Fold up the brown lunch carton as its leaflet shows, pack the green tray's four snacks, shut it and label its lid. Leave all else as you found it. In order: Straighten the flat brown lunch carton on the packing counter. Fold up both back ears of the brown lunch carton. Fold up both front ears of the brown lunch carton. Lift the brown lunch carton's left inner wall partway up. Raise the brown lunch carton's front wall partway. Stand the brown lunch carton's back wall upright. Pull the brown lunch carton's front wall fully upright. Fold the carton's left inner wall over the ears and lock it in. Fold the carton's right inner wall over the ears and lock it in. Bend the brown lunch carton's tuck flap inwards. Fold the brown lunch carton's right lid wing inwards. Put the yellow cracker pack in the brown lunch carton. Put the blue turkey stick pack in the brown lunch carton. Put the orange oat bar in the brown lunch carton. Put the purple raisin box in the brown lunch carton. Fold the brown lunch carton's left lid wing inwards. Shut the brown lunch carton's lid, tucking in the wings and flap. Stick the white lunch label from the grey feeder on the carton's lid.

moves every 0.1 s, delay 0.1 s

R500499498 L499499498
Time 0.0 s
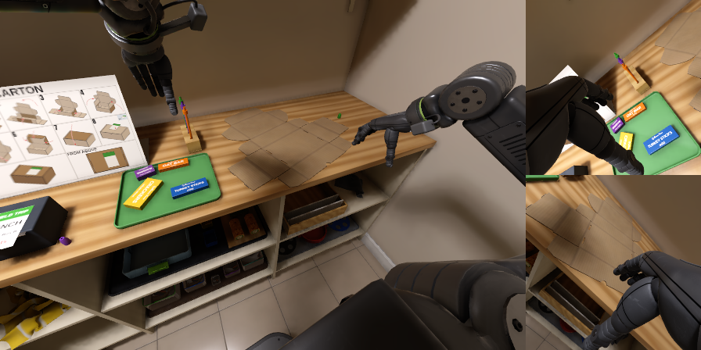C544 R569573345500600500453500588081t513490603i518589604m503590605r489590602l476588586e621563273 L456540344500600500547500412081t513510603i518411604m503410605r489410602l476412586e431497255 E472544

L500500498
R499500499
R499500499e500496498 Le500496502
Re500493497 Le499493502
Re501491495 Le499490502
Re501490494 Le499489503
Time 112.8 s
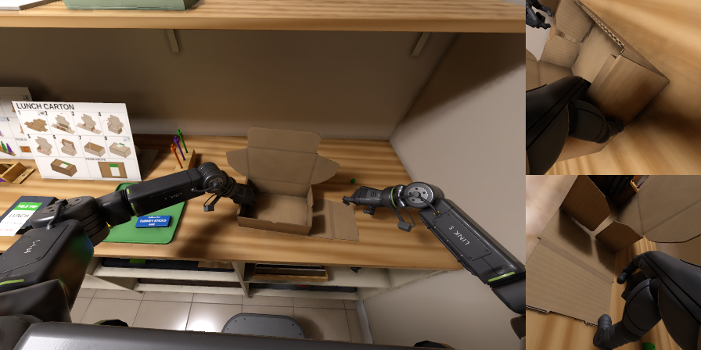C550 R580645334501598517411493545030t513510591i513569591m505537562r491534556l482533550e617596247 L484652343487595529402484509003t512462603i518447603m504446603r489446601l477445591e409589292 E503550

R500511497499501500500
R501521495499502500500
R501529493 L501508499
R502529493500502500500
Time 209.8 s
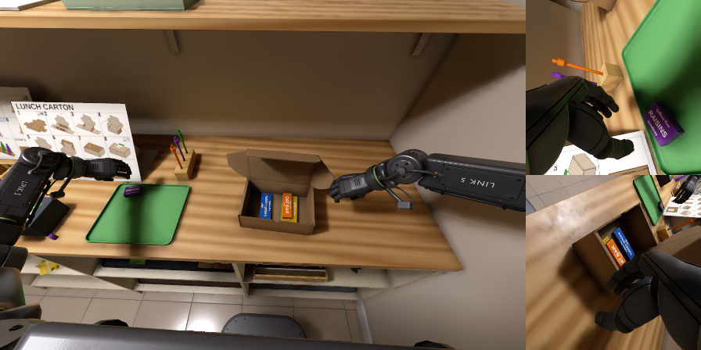C550 R565626331515595526401515502032t512517604i518562606m504562606r490562602l477564592e623548269 L375633357487590541404499472040t513487605i517435605m504434605r489433602l477432592e387584268 E503550

L502516498t500511500i500489500m500489500r500489500l500490499
L503522498500502500500t500516500i500484500m500484500r500486500l500487496
L503523498501502500500t500516499i500486500m500484500r500485500l500488495
L503523499501503500500r500489500
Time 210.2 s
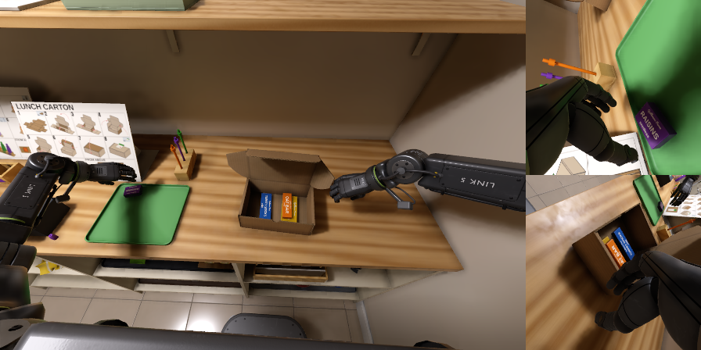C550 R565626331515595526401515502032t512517604i518562606m504562606r490562602l477564592e623548269 L376640357488590542403500474071t513502605i517419606m503419606r489419602l477419589e389586270 E503550

L502522499i500495499
L502520499500502500500
L502518498
L501514498500501500500i500499500
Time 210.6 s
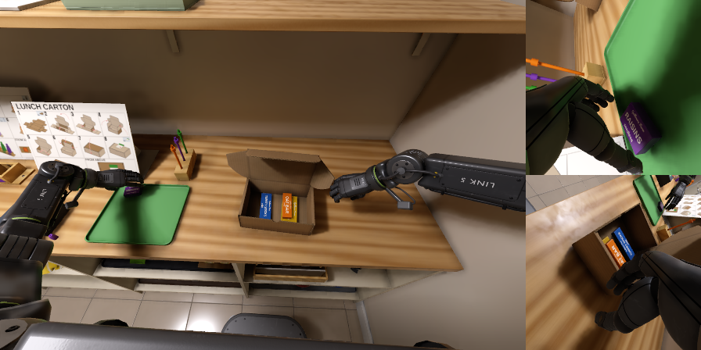C550 R565626331515595526401515502032t512517604i518562606m504562606r490562602l477564592e623548269 L376648357490590543403500476081t513507604i518414605m503414605r489413602l477414587e393589274 E503550

L501512498
L501510499
L501509499
L501508499
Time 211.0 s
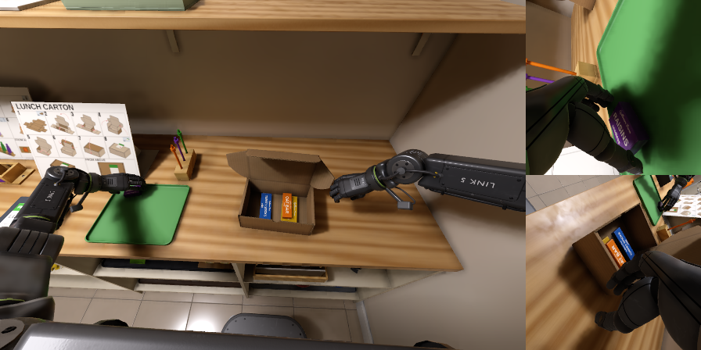C550 R565626331515595526401515502032t512517604i518562606m504562606r490562602l477564592e623548269 L376652357490590543403500477081t513507604i518413605m503414605r489413602l477414587e395589276 E503550

L501508498
hold
hold
hold
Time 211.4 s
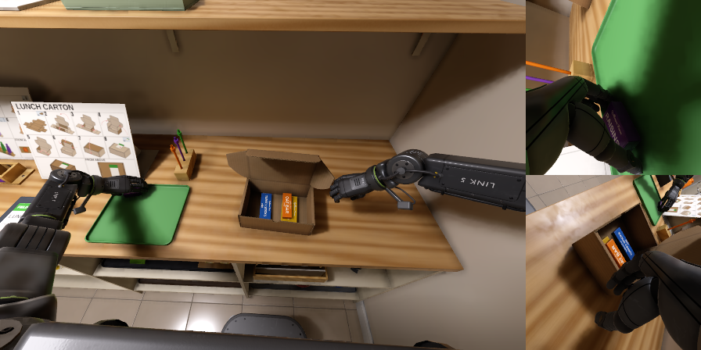C550 R565626331515595526401515502032t512517604i518562606m504562606r490562602l477564592e623548269 L376654357490590543403500477081t513508604i518414605m503414605r489413602l477414587e396590278 E503550

L501499499
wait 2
Lt500495501i500504501m500502500r500503500
Lt500493501i500506501m500504500r500505500l500502501
Li500506500m500504500r500505500
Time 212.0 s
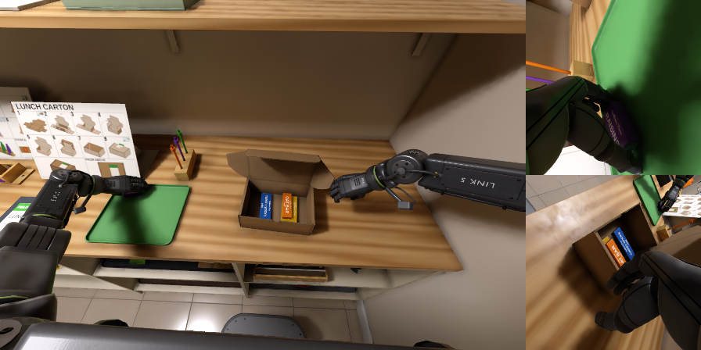C550 R565626331515595526401515502032t512517604i518562606m504562606r490562602l477564592e623548269 L376654357490590543403500477078t513506604i517415605m503415605r489415602l477414587e396590278 E503550

Lt500496500m500505500r500505500
Lt500497500i500503500m500505500r500505500
Lt500497500i500505500m500505500r500506500
Lt500497500m500505500r500506500l500501501
